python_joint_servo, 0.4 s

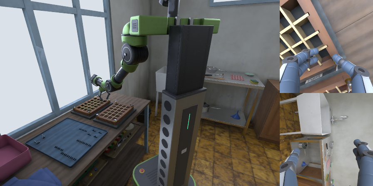R joints 48 2 131 0 -100 0, 432 -609 306, 65 -71 -28, 18 -21 96, 126, tips 0 -75 146, 12 74 147, -12 74 147. L joints 11 40 51 40 -99 80, 679 264 77, 0 0 -100, -5 -100 0, 33, tips 0 23 144, 12 -27 146, -12 -27 146. Torso joints 619. Base. Camera -654 619 721, 79 -46 -40, -51 -86 -1
right.servo_j([0.841, 0.041, 2.290, 0.007, -1.737, -0.002])
right.gripper.move(0.126)
right.move_thumb(0.000, -0.075, 0.146)
right.move_index(0.012, 0.074, 0.147)
right.move_middle(-0.012, 0.074, 0.147)
left.servo_j([0.189, 0.690, 0.890, 0.690, -1.725, 1.392])
left.gripper.move(0.033)
left.move_thumb(0.000, 0.023, 0.144)
left.move_index(0.012, -0.027, 0.146)
left.move_middle(-0.012, -0.027, 0.146)
torso.move(0.619)
base.move(0.000, 0.000, 0.000)

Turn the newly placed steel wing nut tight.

right.servo_j([0.840, 0.041, 2.289, 0.006, -1.737, -0.002])
left.servo_j([0.185, 0.688, 0.893, 0.690, -1.722, 1.394])
left.gripper.move(0.043)
left.move_thumb(0.000, 0.033, 0.147)
